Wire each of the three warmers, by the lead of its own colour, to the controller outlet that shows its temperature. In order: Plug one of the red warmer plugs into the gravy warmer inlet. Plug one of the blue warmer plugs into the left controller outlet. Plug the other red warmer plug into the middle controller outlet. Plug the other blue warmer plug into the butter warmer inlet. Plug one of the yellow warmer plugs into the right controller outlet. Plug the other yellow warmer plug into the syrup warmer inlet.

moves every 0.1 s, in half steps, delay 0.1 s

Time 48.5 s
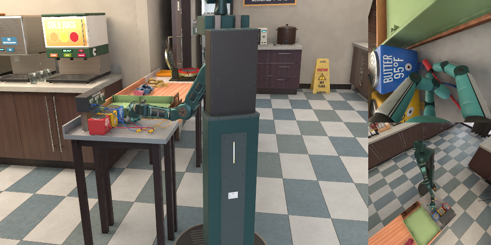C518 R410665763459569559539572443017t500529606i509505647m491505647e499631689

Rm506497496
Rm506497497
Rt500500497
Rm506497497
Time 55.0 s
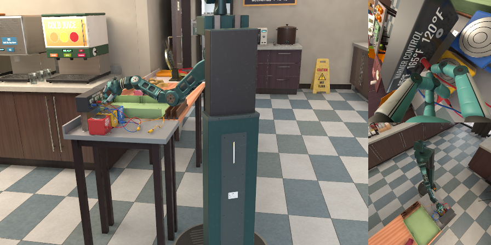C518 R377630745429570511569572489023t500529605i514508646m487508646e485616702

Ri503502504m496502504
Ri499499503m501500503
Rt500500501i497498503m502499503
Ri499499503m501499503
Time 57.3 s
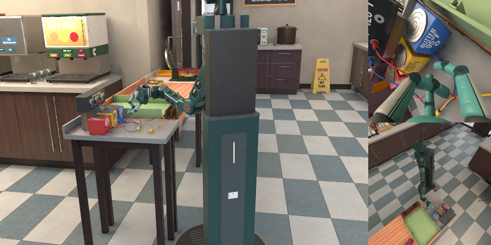C518 R412651757428569503569572498029t500529607i517510652m483510652e508629704

R501536507499500497500
R498518504
R499508502
R499502502
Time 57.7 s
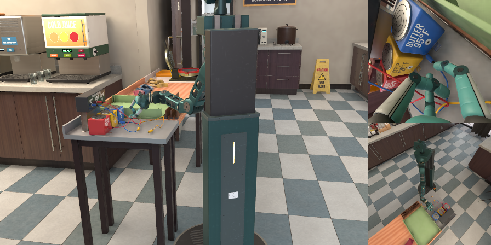C518 R413656758428570502570572497029t500529607i517510652m483510652e508629705

hold
hold
hold
R492508498500498500500
R483518499
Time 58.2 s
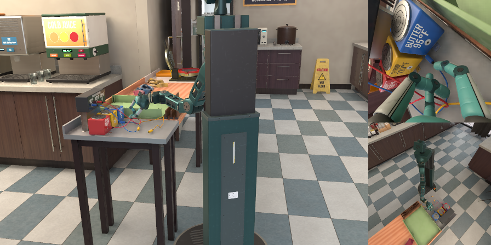C518 R412656758428570502570572497029t500529607i517510652m483510652e507628705

R474526499
R473528500
R478526500
R484524501
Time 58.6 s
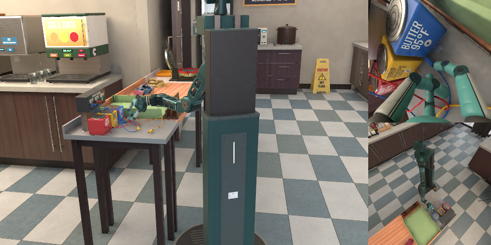C518 R408661758428570502570572498029t500529607i517510652m483510652e504626707

R489520499502500501500
R494516499
R497510501
R500510500i502501502m498501502
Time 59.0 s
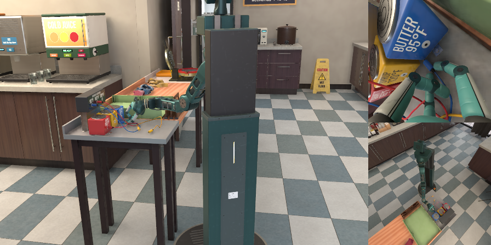C518 R405664758428569502569572499027t500529607i516509652m484509652e502624708

Ri503502502m497502502
Ri504502503m495503503
Ri505503503m494504503
Ri507504503m492504504
Ri493496501m507496501
R498512499i485491492m514492493
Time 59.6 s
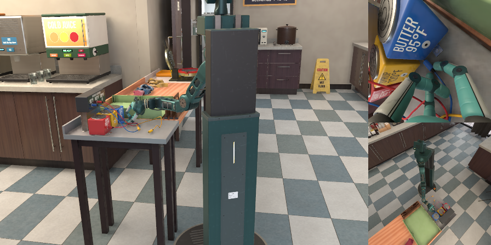C518 R406664758428569502569572499027t500529607i516509653m484509653e502624708

Ri486492491
Ri494497495m505498497
Ri496498497m502499499
Ri497498498m501499500
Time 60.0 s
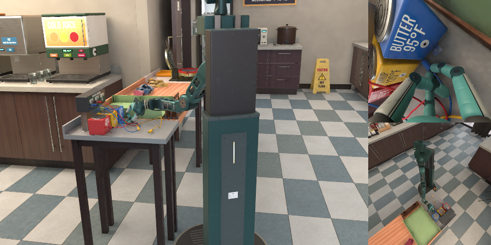C518 R406665758428569502569572499018t500529607i510506650m490506650e502624708

Rt500500497i497497498m500499500
hold
hold
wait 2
R513488500499500502500
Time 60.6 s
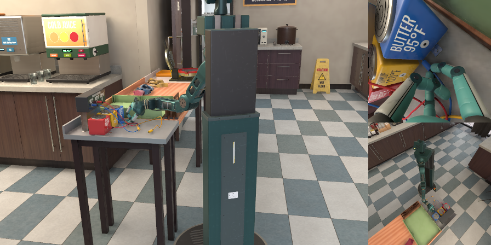C518 R406665758428569502569572499018t500529604i510506650m490506650e502624708

R526470501500500504500
R541456511501508512500t500500502i496498498m502499499
R545454517502518514500t500500503i494496497m505497498
R527474522500526504500t500500502i492495495m507496497
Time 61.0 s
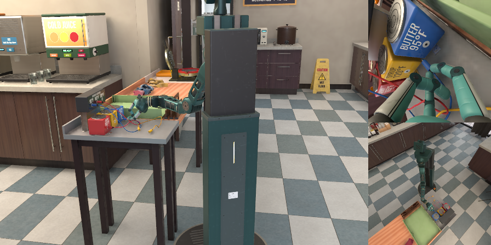C518 R412658760424565507565576495018t500529606i509505649m489506651e509630704

R500494524498526490500t500500498i491495494m509495496
R481508526497518488500m510494495
R479510525498508490500i492496495
R487508518
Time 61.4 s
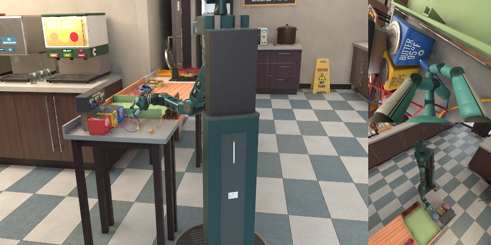C518 R411658765430569515568572485017t500529604i508504649m490506651e507629704

R496502509
hold
R500500500
hold
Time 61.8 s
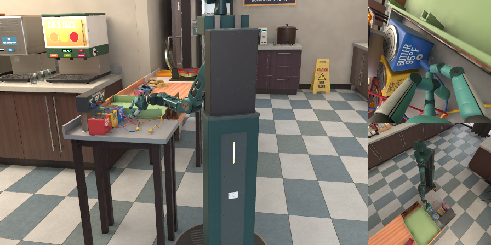C518 R410658766430570515568572485017t500529604i508504649m490506651e506628705

hold
R497500501499502493500
R497498501497502488500
R495496502497502483500
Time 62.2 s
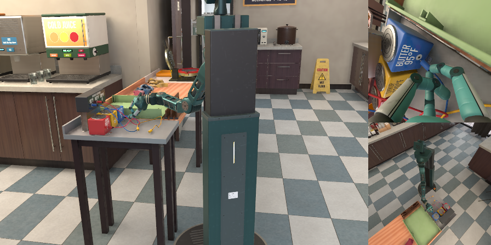C518 R410658766434574515572567484017t500529604i508504649m490506651e505627705

R494500504497502483500
R490500502
R490500502497500496500
R490500502
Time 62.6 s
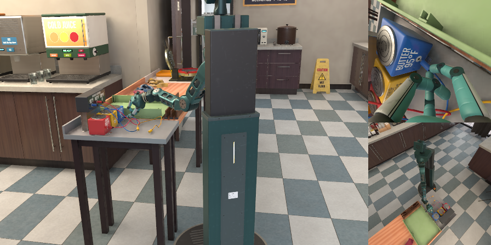C518 R408659767439578514576563482017t500529604i508504649m490506651e502625707

R489498504
R488500501
R488500501
R490500502
